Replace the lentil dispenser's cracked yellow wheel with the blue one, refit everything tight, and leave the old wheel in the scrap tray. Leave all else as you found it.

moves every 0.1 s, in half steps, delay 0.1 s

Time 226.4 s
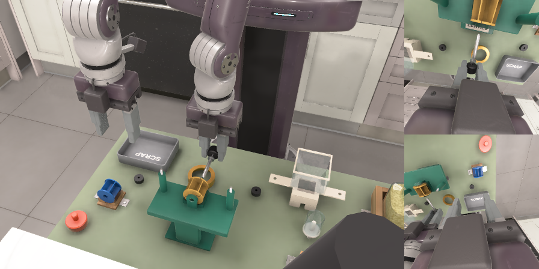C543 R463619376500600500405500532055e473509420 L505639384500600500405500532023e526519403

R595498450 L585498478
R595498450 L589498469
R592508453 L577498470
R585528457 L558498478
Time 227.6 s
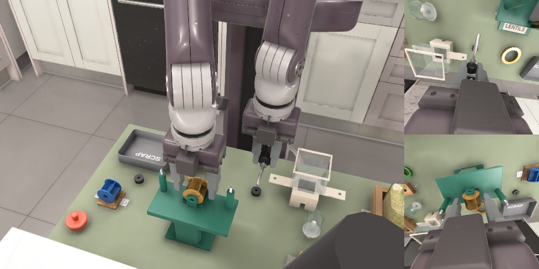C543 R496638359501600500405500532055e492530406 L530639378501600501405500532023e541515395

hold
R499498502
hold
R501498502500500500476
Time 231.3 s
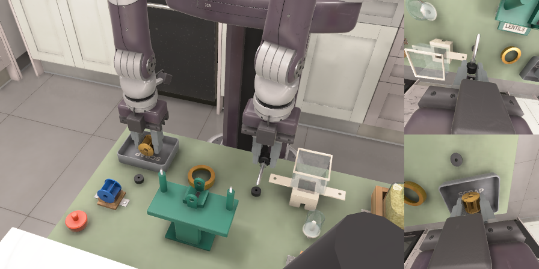C543 R467657405501600500405500532037e470531417 L529639378501600501405500532023e540515394

hold
hold
R501500502500500500518
R501498502
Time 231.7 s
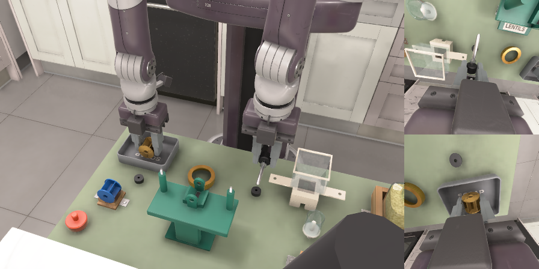C543 R467658405500600500405500532037e470532417 L530639378501600501405500532023e540515394

hold
hold
R500494500
R500488500
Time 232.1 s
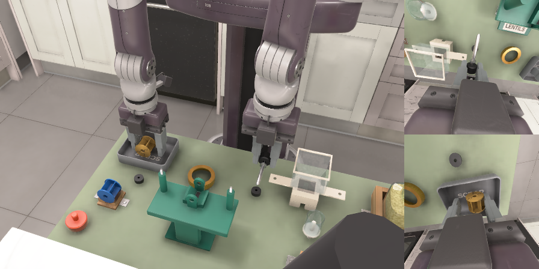C543 R467658405501600500405500532055e470532417 L529639378501600501405500532023e540515394

R501472502
R501452502
R497428490
R489418476
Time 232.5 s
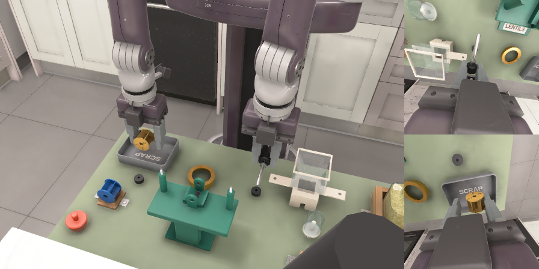C543 R467651405500600500405500532055e470527419 L529639378501600501405500532023e540515394

R473438447
R459468422
R450488406
R450496405500498500500
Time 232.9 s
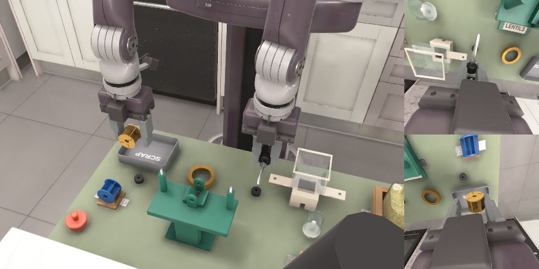C543 R461640392501600500405501532055e469519421 L530639378501600501405500532023e540515394

R455498413
R462502424
R473514447
R485524471
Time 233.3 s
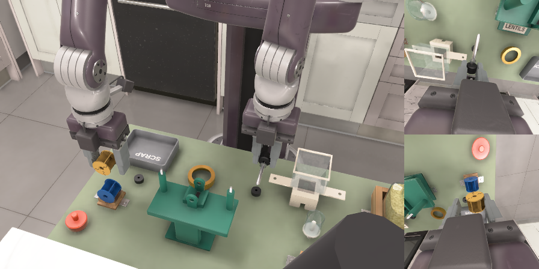C543 R452640374501600501405501531055e465526414 L529639378501600501405500532023e540515394

R495516489
R499504498
hold
hold
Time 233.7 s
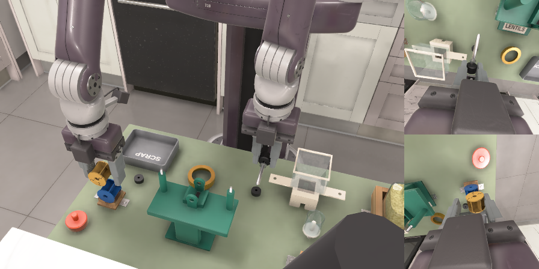C543 R450644372501600501405501531055e464531412 L529639378501600501405500532023e540515394

hold
R500518500
R500536500500502500500
R501546502
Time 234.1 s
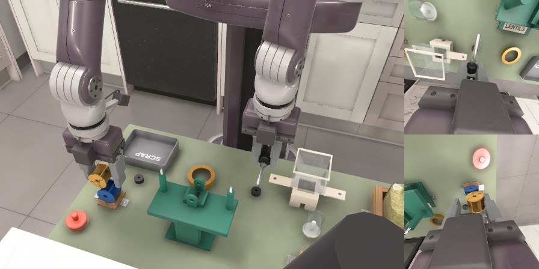C543 R450646372501600500405500531055e464532412 L530639378501600501405500532023e540515394

R501546502
R505552503500502500500
R509552501
R513546500
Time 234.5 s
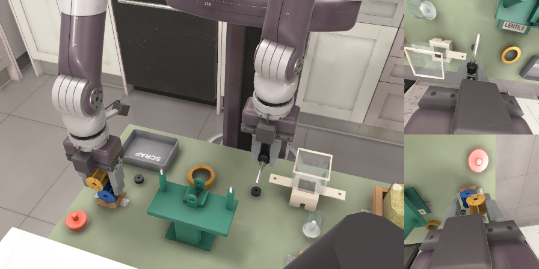C543 R448651372499600500406499533058e463538410 L529639378501600500405500533023e540516394

R517538501501500496506
R507512496498498499510
R503494503
R502494506500500500492
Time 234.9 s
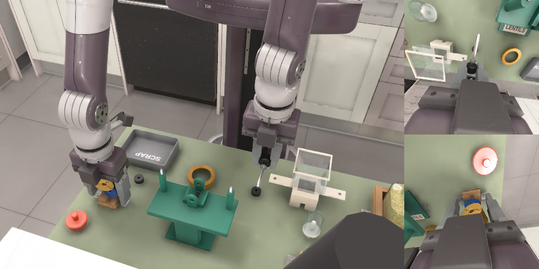C543 R450657371500600500405500532065e463542409 L530639377501600501405500532023e541516394

hold
hold
hold
R501498502
